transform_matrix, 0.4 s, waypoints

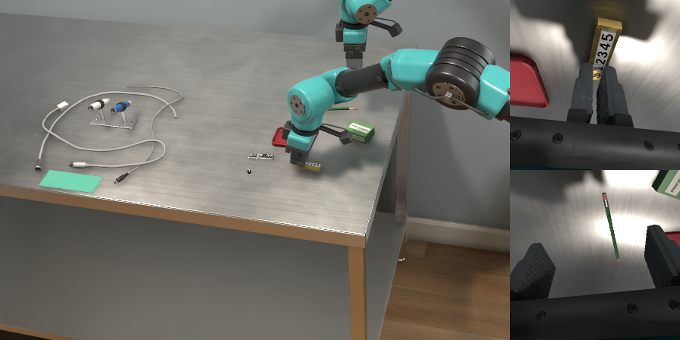R 657 -290 998, 0 0 -100, 0 100 0, 94. L 778 -41 875, 19 -6 -98, 20 98 -2, 9. Camera 504 1514 2192, 18 -74 -65, -98 -16 -10
right matrix: -1.000 0.000 0.000 0.657 0.000 1.000 0.000 -0.290 0.000 0.000 -1.000 0.998; gripper: 0.094
left matrix: -0.960 0.203 0.192 0.778 0.195 0.979 -0.055 -0.041 -0.199 -0.016 -0.980 0.875; gripper: 0.009

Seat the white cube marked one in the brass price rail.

left matrix: -0.961 0.202 0.191 0.778 0.196 0.979 -0.048 -0.041 -0.196 -0.009 -0.980 0.875; gripper: 0.007
